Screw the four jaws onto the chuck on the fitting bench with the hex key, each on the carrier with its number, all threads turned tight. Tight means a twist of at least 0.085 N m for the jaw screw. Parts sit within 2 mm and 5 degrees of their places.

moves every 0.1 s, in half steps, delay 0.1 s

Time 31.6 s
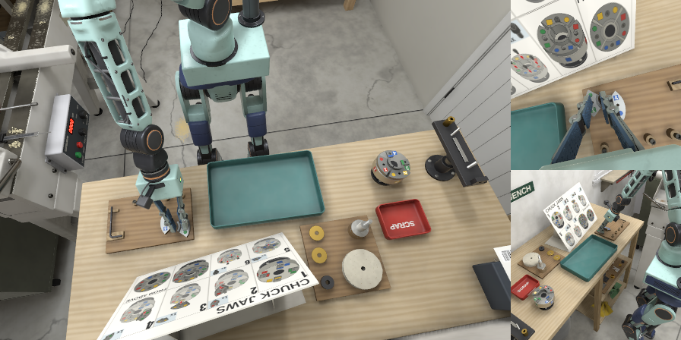C567 R439690293507592462401501484020e436554367

R498510498565500513500e576548424
R496506499551502512500
R498502498521502507480
R498500500505500503500
hold
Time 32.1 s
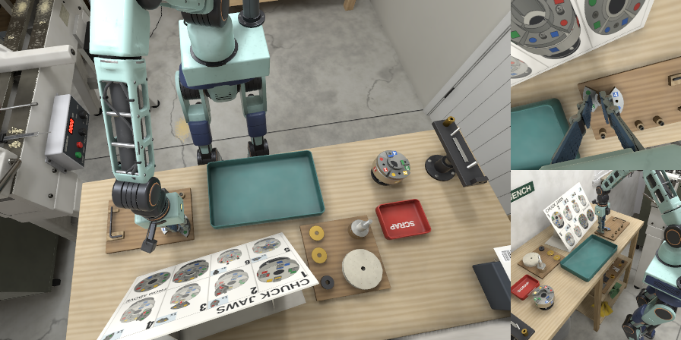C567 R439691292501600500401501484020e447562355

hold
hold
hold
hold
hold
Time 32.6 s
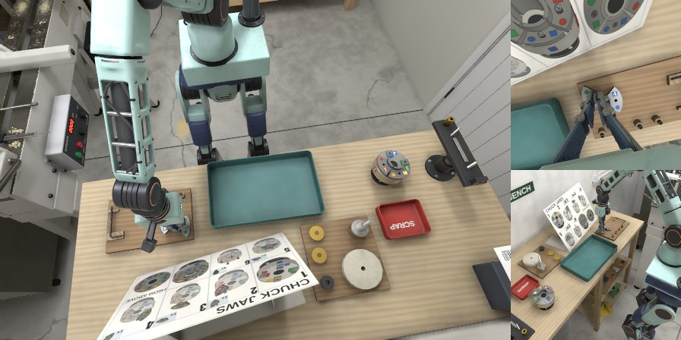C567 R439691292500600500401500484009e447562355

R500478500
R506454501498500498500
R527436505489500498500
R557432511481500497500
R590436517473500496500
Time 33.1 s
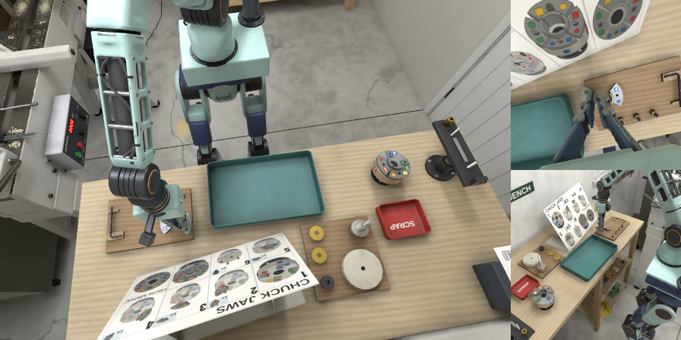C567 R443681293501600494401500484009e449556360

R615444523466500494500
R624452528466500492500
R627458529468500489500
R629464531471498487500
R629466531475498486500
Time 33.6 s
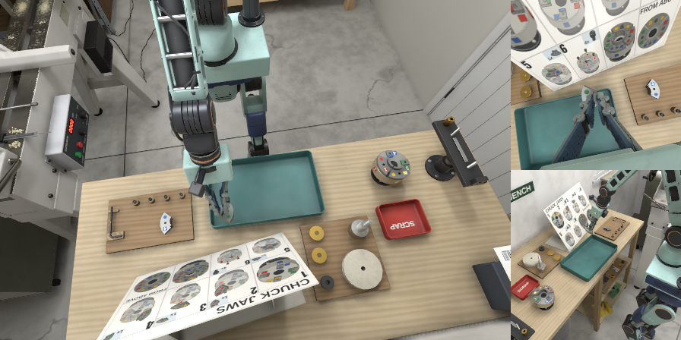C567 R478667301508592462401502484009e463538385

R629468531481498485500
R632470534487496484500
R630474535493494483500
R630476535499494482500
R632482536503494483500
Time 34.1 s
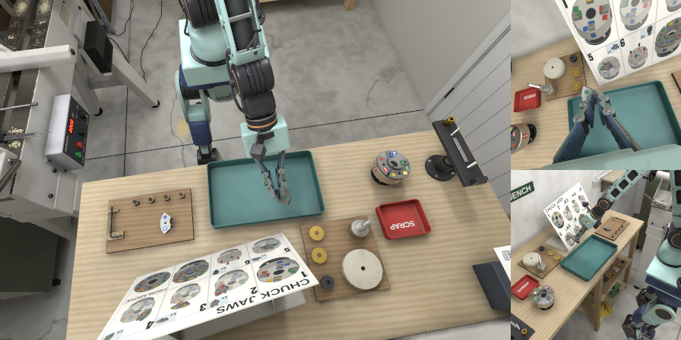C567 R509660309521585452403513481009e471535395

R632486538508496486500
R634490538511496492500
R632494536515496495500
R628498537518496501500
R628500539521496505500
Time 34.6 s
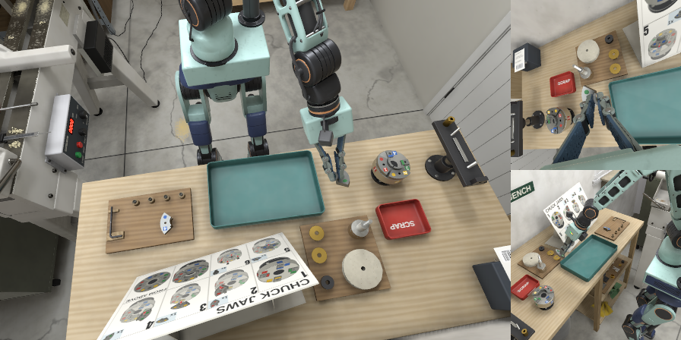C567 R549657320529589464405523480009e487538396

R629504541522498510500
R629508541525500516500
R622512540526500522500
R617516541526500522500
R602518537524500520500
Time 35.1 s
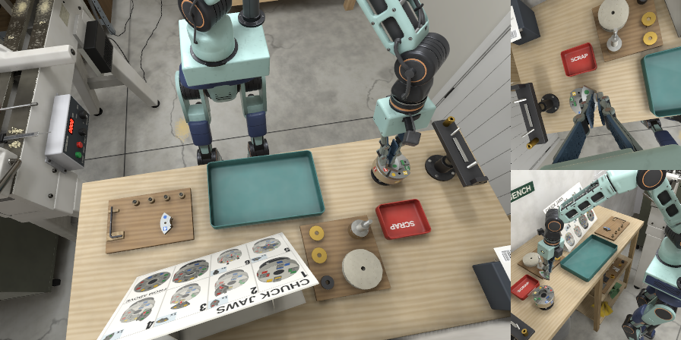C567 R580659330514598486402512483009e507550391

R584520530519500517500
R560524520514500512500
R541530513510500509500
R519532507
R506530501
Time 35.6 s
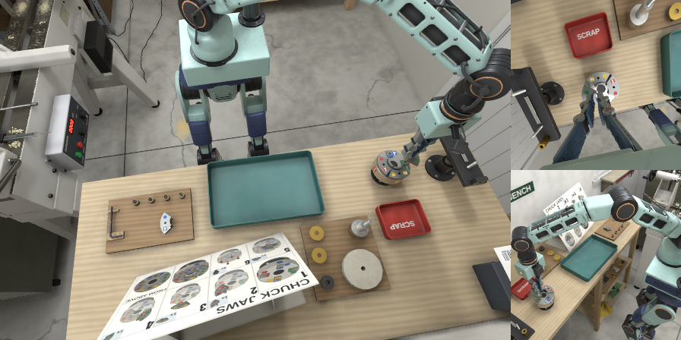C567 R598666336500600501401500484009e527573383

R498518500
R500506498500500500500
hold
hold
R503508504491500506500
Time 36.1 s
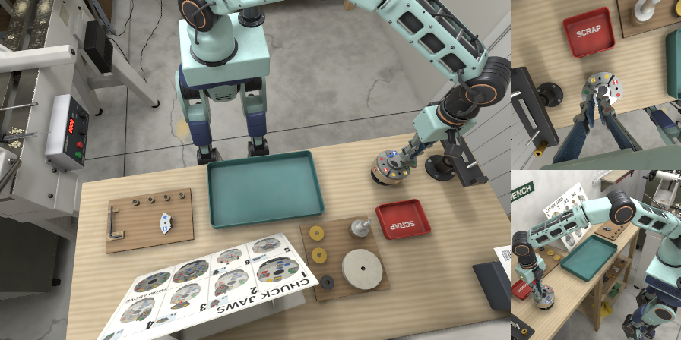C567 R598670336500600501401500484009e528576383

R505518507485498509500
R505522507489498506500
R500520502
R500514498
R500510500
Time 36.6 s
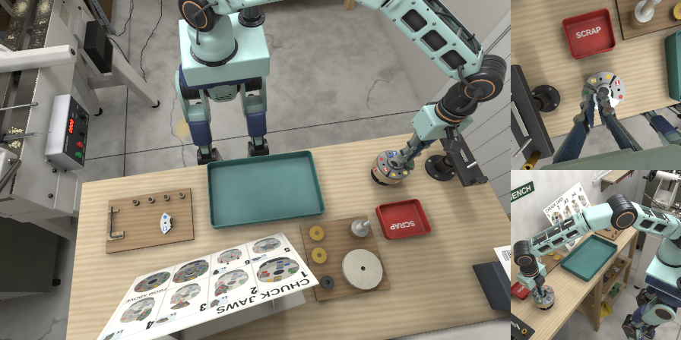C567 R599675337496600494402495483009e531578386

R498506498
R495506497
R495506495
R495506493
R495506493508500497500
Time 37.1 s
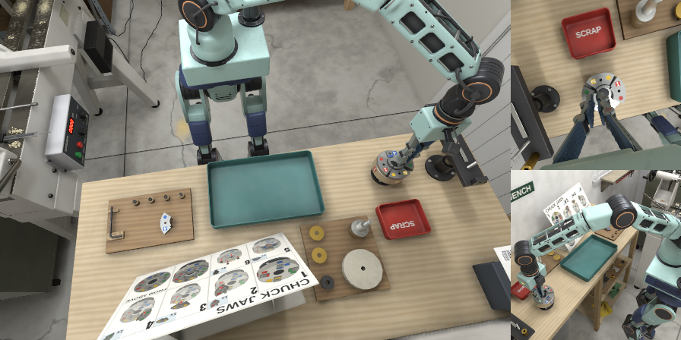C567 R598675337497600494401496483009e531578386

R495508493513500492500
R495510495
R498510500
R500510502500500502500
hold
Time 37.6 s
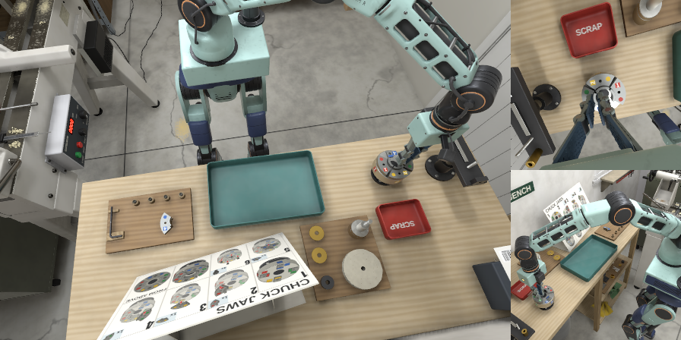C567 R598675336501600500401501483009e529577382

hold
R500498502
R500484502
R500472500
R500468500
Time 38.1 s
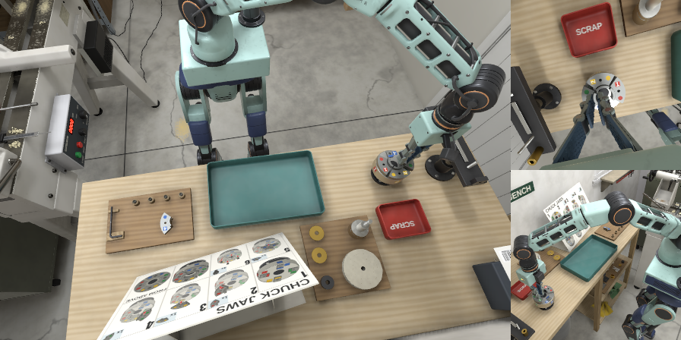C567 R598672336500600501401500483009e529576382

R500480498
hold
R500500500
hold
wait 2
R503508504492502503500
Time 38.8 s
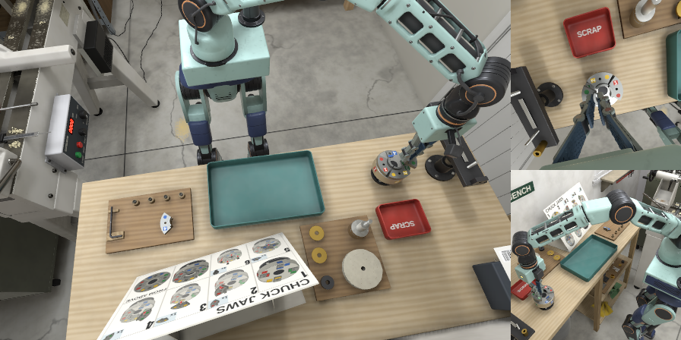C567 R598670336500600501401500483009e528576383

R505516507485502509500
R505522507487500508500
R502520502
R500516498
R498512500
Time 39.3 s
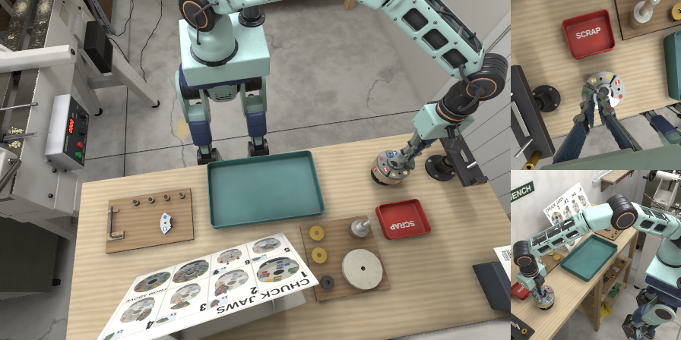C567 R599675337495600493401494484009e532578386

R498506500
R495506497
R495506495
R493506493502500500500
R492508491507500495500
